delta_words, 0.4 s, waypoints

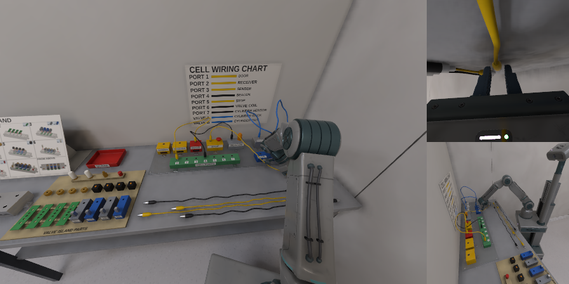R 425 558 442, 68 59 -44, 54 0 84, 22. Base. Head 14 37. Camera 579, 0 61 79, 100 0 0

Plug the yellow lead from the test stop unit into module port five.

R down 7 tipaway 0 B500500500 E500500
